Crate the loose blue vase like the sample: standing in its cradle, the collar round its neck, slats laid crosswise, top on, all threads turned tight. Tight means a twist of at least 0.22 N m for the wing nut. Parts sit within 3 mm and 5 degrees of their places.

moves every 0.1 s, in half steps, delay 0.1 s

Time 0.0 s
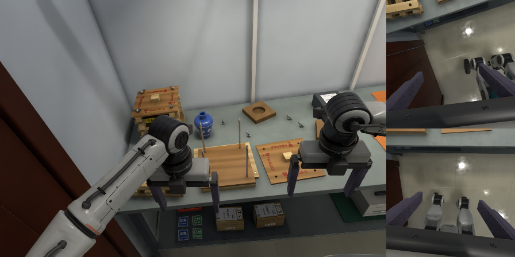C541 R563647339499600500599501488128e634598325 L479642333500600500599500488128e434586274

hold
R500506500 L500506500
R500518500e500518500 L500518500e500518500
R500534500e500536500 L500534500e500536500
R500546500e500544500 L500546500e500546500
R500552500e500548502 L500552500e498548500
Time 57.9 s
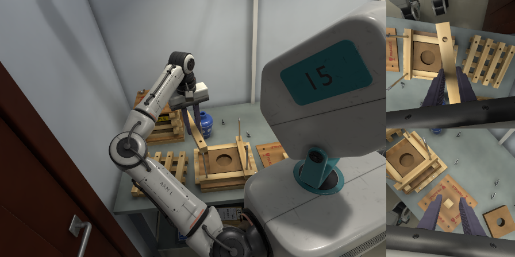C541 R573647423475592529575500566040e660614405 L483645412500600499404500473025e448600349

L547510519502534498500
L535524513500526500500
L524536509500516500500
L513526505500508500500
hold
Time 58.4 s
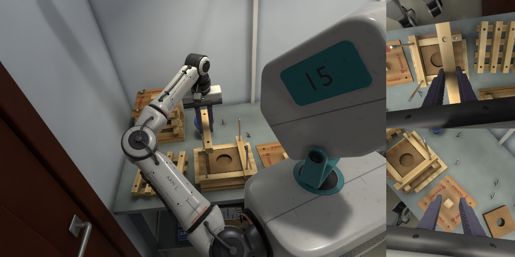C541 R573647423475592529575500566040e660614405 L494651416500600499400500498025e453602355

hold
hold
L485502499
L473502499
L469504498
L473504499
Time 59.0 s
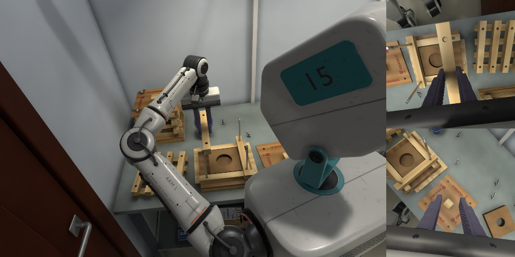C541 R573647423474592529575500566040e660614405 L491652416500600500400500498025e452603355

L484506499
L494510499
L500514500
L500518500e498500498
L500536500
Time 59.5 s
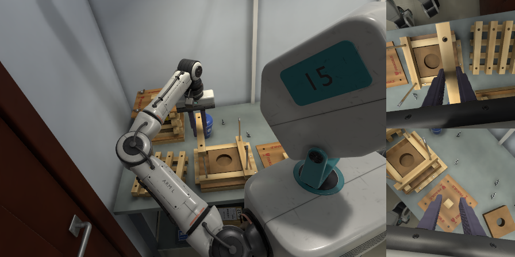C541 R573647423475592529575500566040e660614405 L487654416500600500400500498025e449605354

L500556500
L500572500
L500576500e484530501
L500578500e486530501
L500578500e488532502
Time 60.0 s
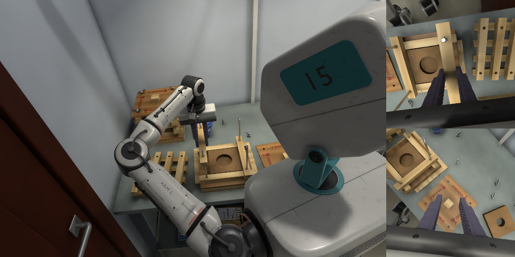C541 R573647423475592529575500566040e660614405 L487670416500600499400500498025e446611354

L500580500e491532504
L500576500e493530506
L500560500
L500542500500500500511
L500520500
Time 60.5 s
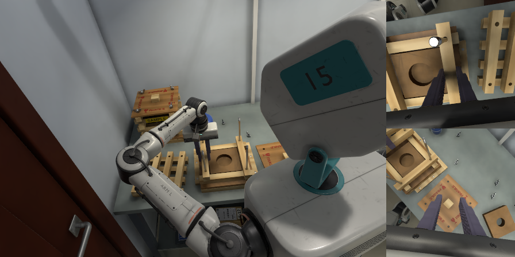C541 R573647423475592529575500566040e660614405 L487691416500600499400500498025e443620355

hold
L500500500
hold
hold
L487474497500502500506
L470454494500504500500
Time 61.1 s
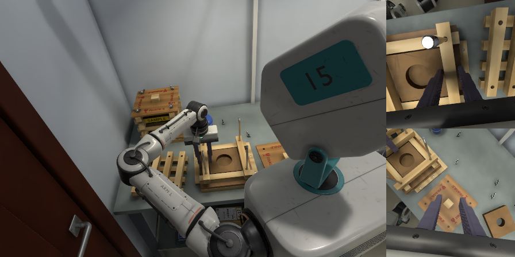C541 R573647423475592529575500566040e660614405 L487693416500600499400500498036e443621355

L439462490502508500500
L411486485500512500500e464502452
L405516485500512500500e464512452
L416542487500510500500e470522461
L434548489500508500500
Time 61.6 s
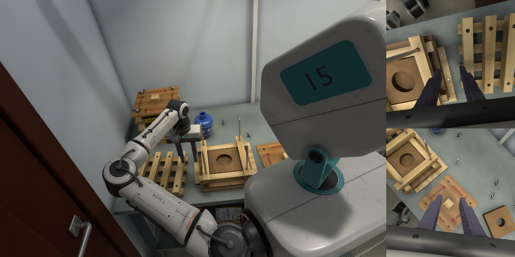C541 R573647423474592529575500566040e660614405 L469688413500600500400500506042e436621345

L456538493500506500500
L477520497
L494506499
L500500500500500502500
hold
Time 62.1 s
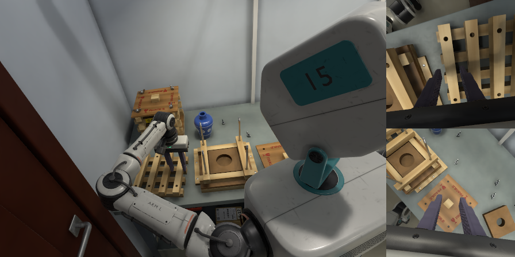C541 R573647423474592529575500566040e660614405 L458696411501600500401501511042e432625341

L500502500
L500514500
L498528498
L498530498
L500524498
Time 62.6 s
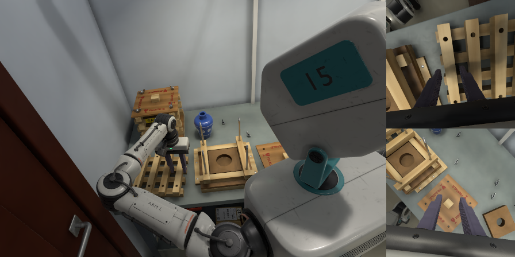C541 R573647423475592529575500566040e660614405 L458699411500600500401500511042e432626341

L500512500
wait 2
L500500500500500500460
L500500500500500500460
L500500500500500500460
hold
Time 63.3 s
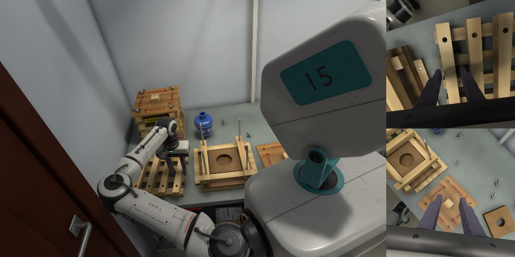C541 R573647423475592529575500566040e660614405 L458702411500600500401500511042e432628341

L500500500500500500468
hold
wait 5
L500468500500498500500
L503434504500496500500e506468501
L511410514500488500500e515458511
